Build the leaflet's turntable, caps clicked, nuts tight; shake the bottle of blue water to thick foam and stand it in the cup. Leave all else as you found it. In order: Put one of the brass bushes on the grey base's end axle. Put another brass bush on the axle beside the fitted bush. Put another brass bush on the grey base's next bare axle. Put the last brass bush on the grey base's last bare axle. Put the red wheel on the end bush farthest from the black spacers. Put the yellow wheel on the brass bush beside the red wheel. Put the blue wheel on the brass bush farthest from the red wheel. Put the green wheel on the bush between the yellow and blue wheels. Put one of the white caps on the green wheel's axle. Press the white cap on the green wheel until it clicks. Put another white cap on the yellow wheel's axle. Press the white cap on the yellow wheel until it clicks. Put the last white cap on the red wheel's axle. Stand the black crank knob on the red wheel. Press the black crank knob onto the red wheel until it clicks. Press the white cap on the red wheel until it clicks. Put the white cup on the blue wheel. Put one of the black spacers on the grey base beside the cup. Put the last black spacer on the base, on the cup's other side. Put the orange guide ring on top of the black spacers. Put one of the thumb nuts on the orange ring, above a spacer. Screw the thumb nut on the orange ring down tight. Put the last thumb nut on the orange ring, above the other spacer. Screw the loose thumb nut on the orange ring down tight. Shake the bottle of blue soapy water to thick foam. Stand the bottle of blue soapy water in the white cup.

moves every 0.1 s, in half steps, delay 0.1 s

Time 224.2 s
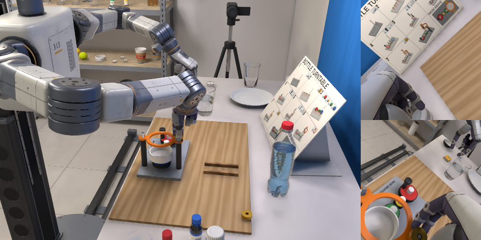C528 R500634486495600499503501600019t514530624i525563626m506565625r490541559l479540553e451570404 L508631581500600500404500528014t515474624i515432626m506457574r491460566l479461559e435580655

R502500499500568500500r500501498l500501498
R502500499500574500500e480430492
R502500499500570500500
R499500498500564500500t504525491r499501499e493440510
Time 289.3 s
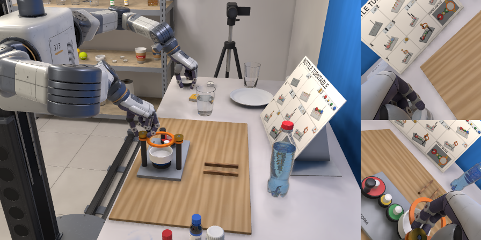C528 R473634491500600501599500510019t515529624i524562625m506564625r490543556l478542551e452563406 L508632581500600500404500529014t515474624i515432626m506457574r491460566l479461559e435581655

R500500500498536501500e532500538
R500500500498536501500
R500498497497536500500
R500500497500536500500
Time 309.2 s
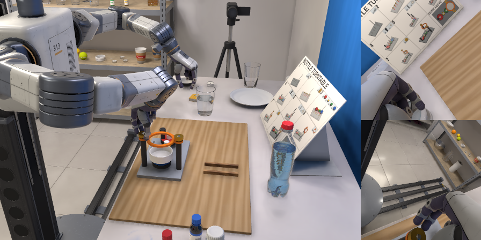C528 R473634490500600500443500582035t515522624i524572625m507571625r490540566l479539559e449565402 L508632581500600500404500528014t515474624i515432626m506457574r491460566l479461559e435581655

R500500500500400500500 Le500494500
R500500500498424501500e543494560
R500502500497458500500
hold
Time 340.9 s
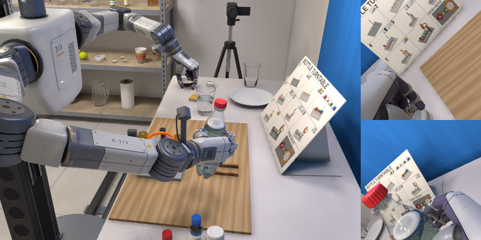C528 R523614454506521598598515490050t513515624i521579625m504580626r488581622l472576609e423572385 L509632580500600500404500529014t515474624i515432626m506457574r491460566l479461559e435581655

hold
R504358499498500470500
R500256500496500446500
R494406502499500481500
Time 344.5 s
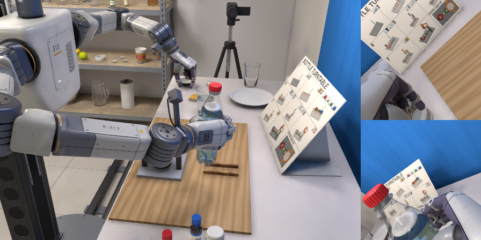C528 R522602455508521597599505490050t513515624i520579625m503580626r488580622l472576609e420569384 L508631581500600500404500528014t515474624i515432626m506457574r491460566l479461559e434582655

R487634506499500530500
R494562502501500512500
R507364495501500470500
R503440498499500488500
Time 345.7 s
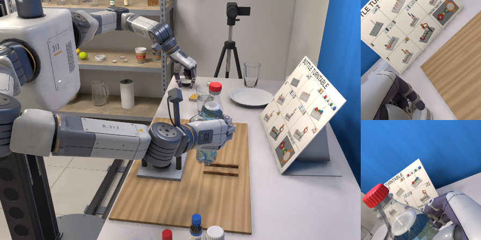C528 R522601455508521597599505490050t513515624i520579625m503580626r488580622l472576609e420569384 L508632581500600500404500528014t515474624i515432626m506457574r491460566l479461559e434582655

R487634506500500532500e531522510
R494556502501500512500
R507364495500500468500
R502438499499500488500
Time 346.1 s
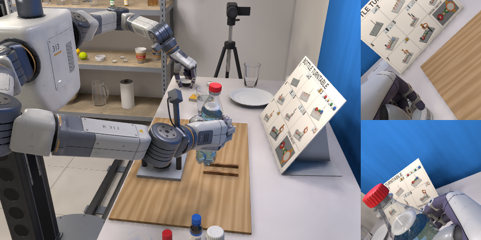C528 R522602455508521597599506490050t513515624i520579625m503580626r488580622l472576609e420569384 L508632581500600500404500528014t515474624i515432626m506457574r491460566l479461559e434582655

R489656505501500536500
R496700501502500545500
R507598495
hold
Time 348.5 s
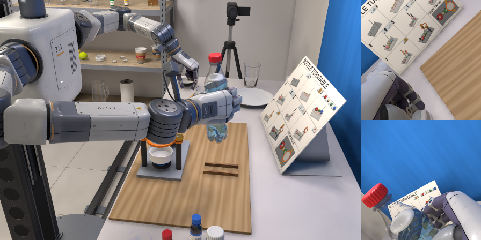C528 R523587454510520597599495491050t514515624i521579625m504580626r488580622l472576609e417565383 L509632580500600500404500529014t515474624i515432626m506457574r491460566l479461559e435581655

R505364497500500468500
R502438499499500488500
R489630505500500532500
R496554501501500512500
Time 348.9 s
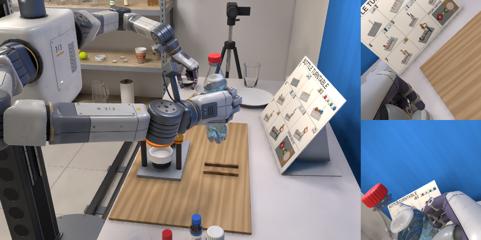C528 R522587454510521597599495490050t514515624i521579625m504580626r488580622l472576609e417565383 L509632580500600500404500529014t515474624i515432626m506457574r491460566l479461559e435581655

R507366495500500468500
R502440499499500488500
R487634506500500532500
R496554501501500512500
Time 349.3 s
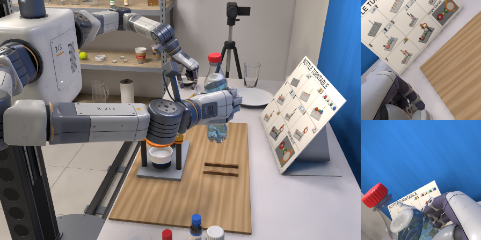C528 R523587454510521597599495490050t514515624i521579625m504580626r488580622l472576609e417566383 L509632580500600500404500529014t515474624i515432626m506457574r491460566l479461559e435581655

R507366495500500468500
R502442499499500488500e492480499
R487632506499500530500e531522510
R496558501499500513500e512508504
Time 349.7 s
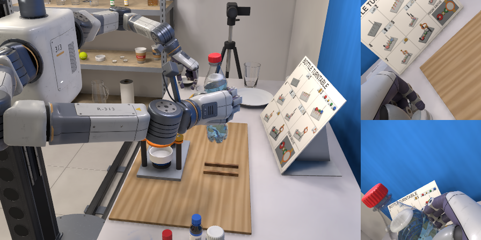C528 R523587454510520597599495490050t514515624i521579625m504580626r488580622l472576609e417565383 L509632580500600500404500529014t515474624i515432626m506457574r491460566l479461559e435581655

R507362495500500468500
R502440499499500488500
R487634506500500532500
R496556501501500512500
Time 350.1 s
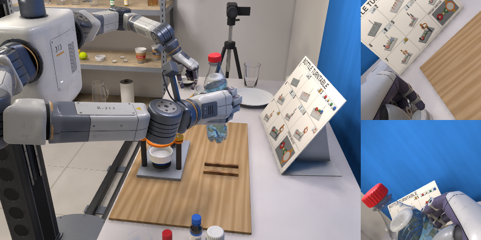C528 R522587454510521597599495491050t514515624i521579625m504580626r488580622l472576609e417565383 L509632580500600500404500529014t515474624i515432626m506457574r491460566l479461559e435581655

R507366495501500470500
R502440499501500487500
R487634506500500532500
R496556501499500513500
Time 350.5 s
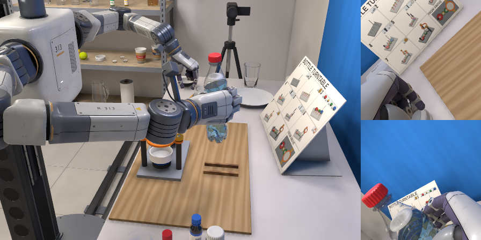C528 R522587454510520597599495491050t514515624i521579625m504580626r488580622l472576609e417565383 L509632580500600500404500529014t515474624i515432626m506457574r491460566l479461559e435581655

R507362495500500468500
R502440499501500487500
R489636505500500532500
R497556502499500513500
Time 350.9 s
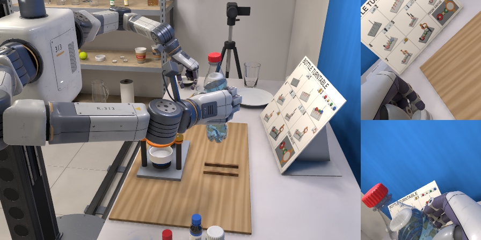C528 R522587454510520597599495490050t514515624i521579625m504580626r488580622l472576609e417566383 L509632580500600500404500529014t515474624i515432626m506457574r491460566l479461559e435581655

R507364495498500470500
R500436497500500486500
R486632505502500530500e531522510
R497558502502500513500e512508504
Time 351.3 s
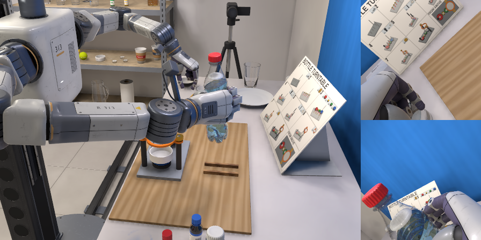C528 R522587454511521597599494490050t514515624i521579625m504580626r488580622l472576609e417566383 L509632580500600500404500529014t515474624i515432626m506457574r491460566l479461559e435581655

R508362497498500470500
R502442499498500487500
R486636505500500532500
R496558501501500512500
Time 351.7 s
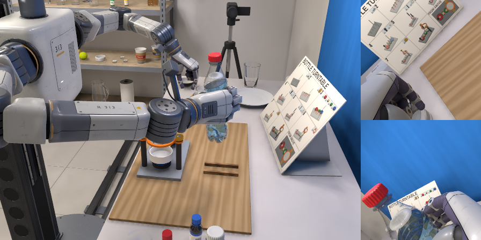C528 R522587454510521597599495490050t514515624i521579625m504580626r488580622l472576609e417565383 L509632580500600500404500529014t515474624i515432626m506457574r491460566l479461559e435581655

R507364495500500468500
R502440499499500488500
R489656505501500536500
R497702502502500545500
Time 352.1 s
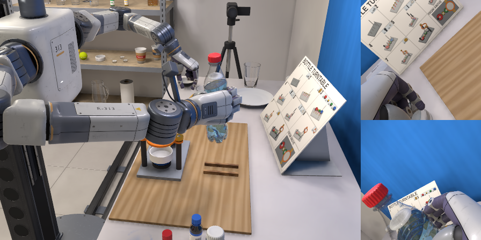C528 R522587454510521597599495490050t514515624i521579625m504580626r488580622l472576609e417565383 L509632580500600500404500529014t515474624i515432626m506457574r491460566l479461559e435581655

R507600495
R503512498
hold
hold
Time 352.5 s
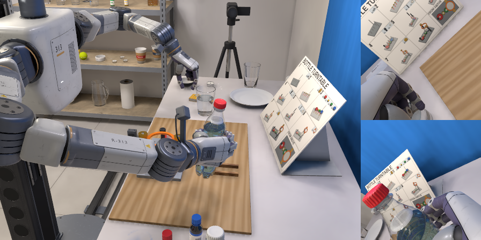C528 R523614454506521598598515491050t513515624i521579625m504580626r488580622l472576609e422572385 L509632580500600500404500529014t515474624i515432626m506457574r491460566l479461559e435581655

hold
R506358498498500470500
R500256500497500448500
R492404503499500481500
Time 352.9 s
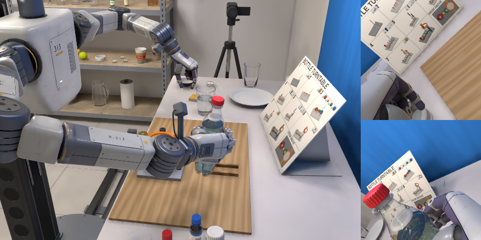C528 R523606454508521597599509490050t512515624i520579625m503580626r488581622l472576609e420570384 L509632580500600500404500528014t515474624i515432626m506457574r491460566l479461559e435581655

R491636504502500530500
R503566498502500513500
R508368494501500470500
R499436498498500487500e492478499
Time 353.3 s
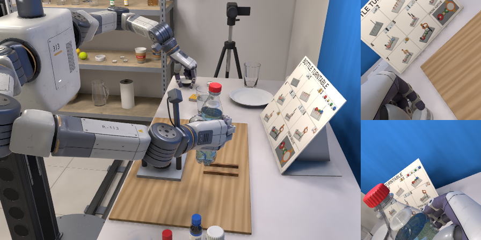C528 R522602455508521597599506490050t513515624i520579625m503580626r488580622l472576609e419569384 L509632581500600500404500528014t515474624i515432626m506457574r491460566l479461559e434581655

R486632508499500530500e531522510
R497558502501500512500e512510504
R508370494499500471500
R502440496499500488500
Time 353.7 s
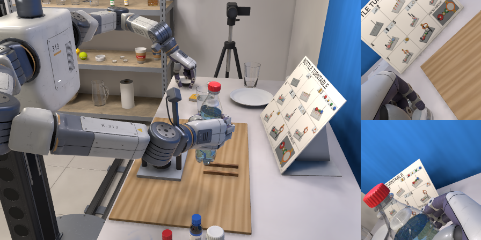C528 R521601455508521597599505490050t513515624i520579625m503580626r488580622l472576609e420568384 L508632581500600500404500528014t515474624i515432626m506457574r491460566l479461559e434582655

R487632506499500530500
R495558503501500512500
R508364497501500470500
R500442497499500488500
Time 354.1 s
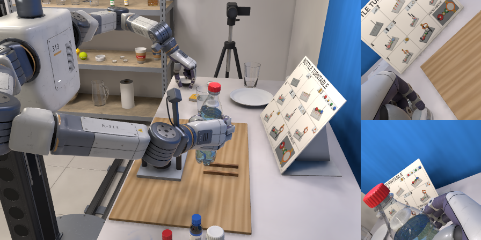C528 R522601455508521597599505490050t513515624i520579625m503580626r488580622l472576609e420568384 L508631581500600500404500528014t515474624i515432626m506457574r491460566l479461559e434582655

R486630505499500530500
R494556502501500512500
R508362497501500470500
R503440498499500488500
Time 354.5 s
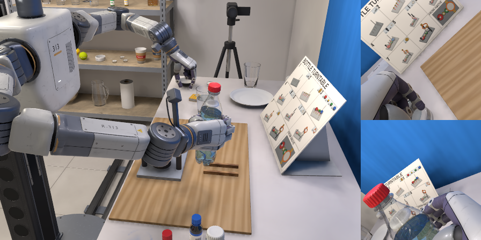C528 R521601455508521597599505490050t513515624i520579625m503580626r488580622l472576609e419569384 L508631581500600500404500528014t515474624i515432626m506457574r491460566l479461559e434582655

R489634505499498530500
R494558502501500512500
R505366497501500470500
R500440497499500488500
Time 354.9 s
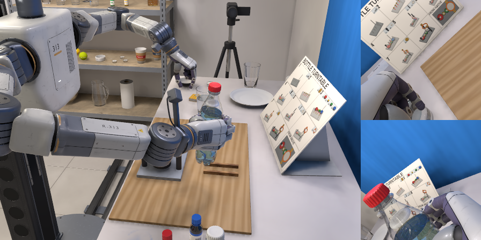C528 R521602455508521597599505491050t513515624i520579625m503580626r488580622l472576609e419569384 L508632581500600500404500528014t515474624i515432626m506457574r491460566l479461559e434582655

R489630505499500530500
R497558502501500512500
R507368495501500470500
R502438496499500488500
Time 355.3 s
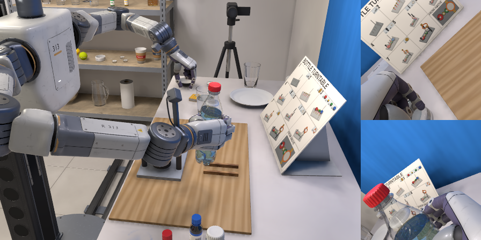C528 R521602455508521597599506491050t513515624i520579625m503580626r488580622l472576609e419569384 L508632581500600500404500528014t515474624i515432626m506457574r491460566l479461559e434582655

R487634506500500532500e531520510
R495558503501500512500
R506366498498500470500
R502442496499500488500
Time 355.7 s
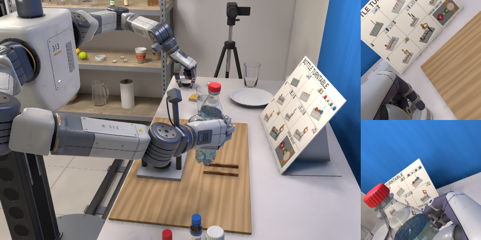C528 R521601455508521598599505491050t513515624i520579625m503580626r488580622l472576609e420568384 L508631581500600500404500528014t515474624i515432626m506457574r491460566l479461559e434581655

R488630504501500529500
R496556501501500512500
R506362498498500470500
R502436499499500488500
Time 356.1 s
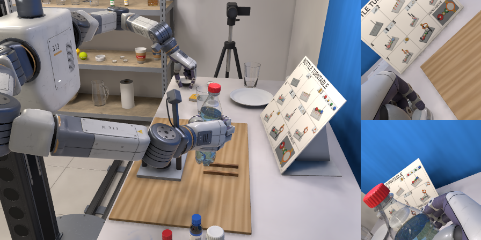C528 R521602455508521597599505491050t513515624i520579625m503580626r488580622l472576609e419569384 L508632581500600500404500528014t515474624i515432626m506457574r491460566l479461559e434581655

R487634506500500532500
R496558501501500512500
R507364495500500468500
R502442496499500488500
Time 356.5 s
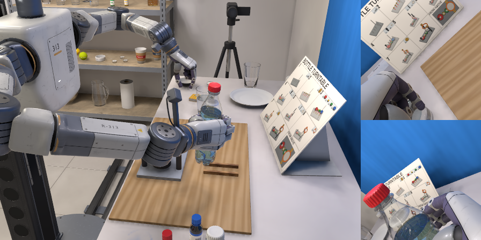C528 R521601455508521597599505491050t513515624i520579625m503580626r488580622l472576609e419569384 L508632581500600500404500528014t515474624i515432626m506457574r491460566l479461559e434581655

R489632505500500532500
R497558502501500512500
R506362498500500468500
R500440497499500488500
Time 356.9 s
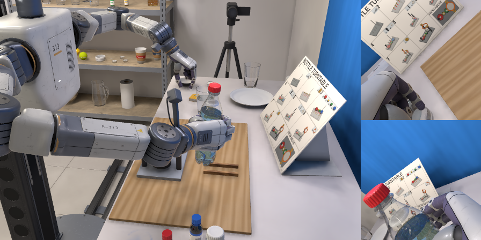C528 R521602455508521597599505491050t513515624i520579625m503580626r488580622l472576609e419569384 L508632581500600500404500528014t515474624i515432626m506457574r491460566l479461559e434581655

R488632504500500532500
R496556501501500512500
R508364497500500468500e474468494
R502440499499500488500e492480499
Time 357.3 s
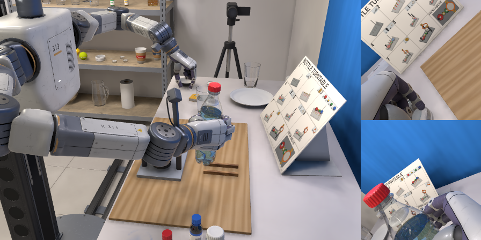C528 R521601455508521597599505491050t513515624i520579625m503580626r488580622l472576609e419569384 L508632581500600500404500528014t515474624i515432626m506457574r491460566l479461559e434581655

R487630506499500530500e527524508
R494560502501500512500e508514501
R507366495501500470500
R502440496499500488500
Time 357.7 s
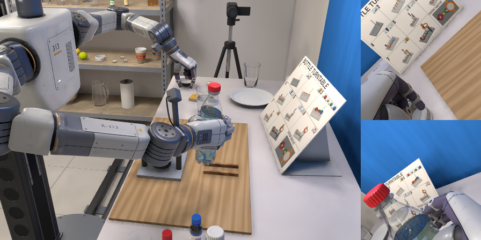C528 R521602455508521597599505491050t513515624i520579625m503580626r488580622l472576609e419568384 L508631581500600500404500528014t515474624i515432626m506457574r491460566l479461559e434581655

R489658505501500536500
R495700503502500545500
R506594498
R503512498
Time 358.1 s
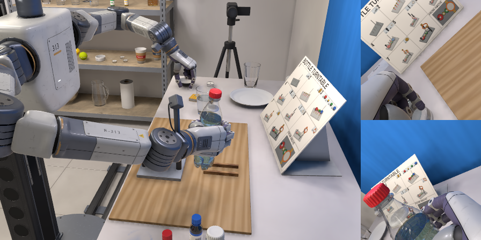C528 R521611455507521598599513491050t513515624i520579625m504580626r488580622l472576609e422570385 L508631581500600500404500528014t515474624i515432626m506457574r491460566l479461559e434581655

hold
hold
hold
R505358497498500470500
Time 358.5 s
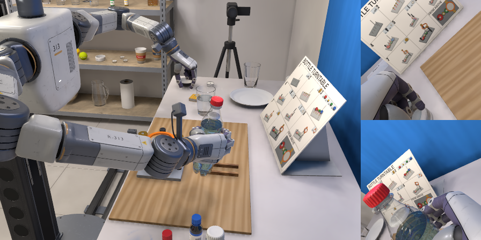C528 R521612455506521598599514491050t513515624i520579625m504580626r488580622l472576609e422571385 L508631581500600500404500528014t515474624i515432626m506457574r491460566l479461559e435581655

R499256498496500446500
R492410503499500481500
R493636505502500530500
R504564499502500513500
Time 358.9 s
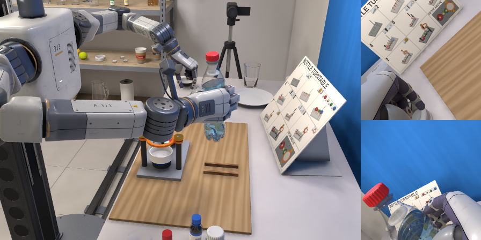C528 R521586454511521597599494490050t514515624i521579625m504580626r488580622l472576609e417565383 L508631581500600500404501529014t515474624i515432626m506457574r491460566l479461559e435581655

R508370494501500470500
R497438500499500488500
R485630506499500530500
R497558502501500512500
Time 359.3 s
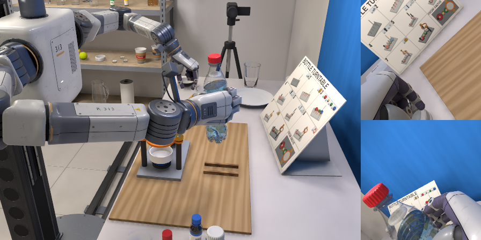C528 R522587454511520597599495490050t514515624i521579625m504580626r488580622l472576609e417565383 L508631580500600500404500529014t515474624i515432626m506457574r491460566l479461559e435581655

R509372496501500470500
R503440498499500488500
R486630505499500530500e531522510
R494554502501500512500e510506503
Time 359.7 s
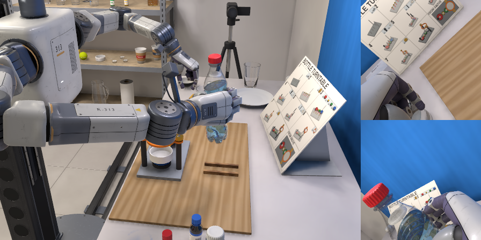C528 R522587454511520597599495490050t514515624i521579625m504580626r488580622l472576609e417566383 L509632580500600500404500529014t515474624i515432626m506457574r491460566l479461559e435581655

R507364495501500470500
R502440499499500488500
R489632505499500530500
R494554502501500512500
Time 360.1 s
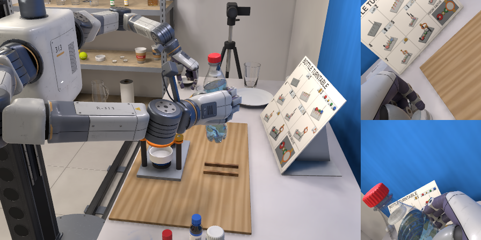C528 R522587454511520597599495490050t514515624i521579625m504580626r488580622l472576609e417565383 L509632580500600500404500529014t515474624i515432626m506457574r491460566l479461559e435582655

R507364495501500470500
R502442499499500488500
R489632505499500530500
R495558503499500513500
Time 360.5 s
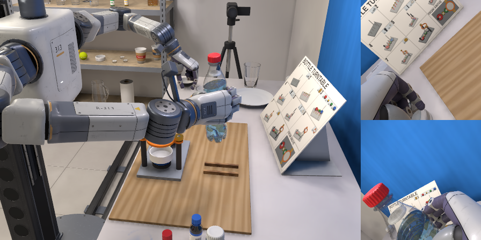C528 R522586454511520597599495490050t514515624i521579625m504580626r488580622l472576609e417565383 L509632580500600500404500529014t515474624i515432626m506457574r491460566l479461559e435582655

R507366495501500470500
R500440497501500487500
R489634505499500530500
R497558502499500513500
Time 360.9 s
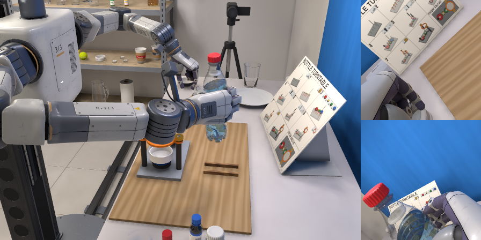C528 R522587454511520597599494490050t514515624i521579625m504580626r488580622l472576609e416565383 L509632580500600500404500529014t515474624i515432626m506457574r491460566l479461559e435582655

R507364495501500470500
R500442497499500488500
R487630506501500529500
R495556503501500512500e512506504
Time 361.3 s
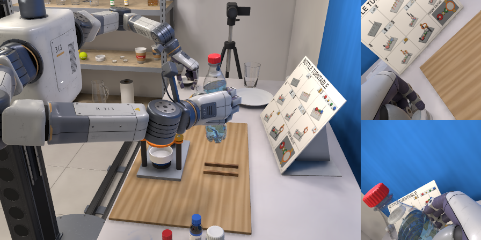C528 R522587454511520597599495490050t514515624i521579625m504580626r488580622l472576609e416565383 L509632580500600500404500529014t515474624i515432626m506457574r491460566l479461559e435582655

R507364495501500470500
R503438498499500488500
R489636505499500530500
R494560502499500513500
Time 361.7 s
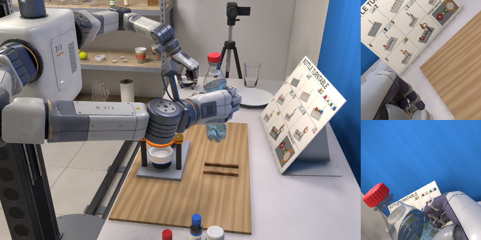C528 R522586454511520597599494490050t514515624i521579625m504580626r488580622l472576609e417564383 L509632580500600500404500529014t515474624i515432626m506457574r491460566l479461559e435581655

R507364495499500471500
R502440499499500488500
R489630505501500529500
R494558502501500512500
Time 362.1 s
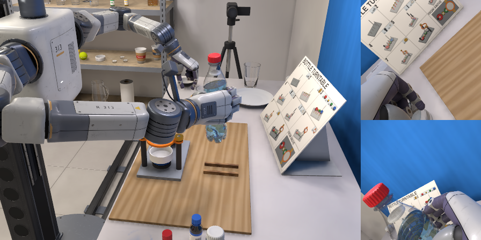C528 R522587454511521597599495490050t514515624i521579625m504580626r488580622l472576609e417564383 L509632580500600500404500529014t515474624i515432626m506457574r491460566l479461559e435581655

R507366495501500470500
R502442499499500488500
R489634505500500532500
R495558503499500513500
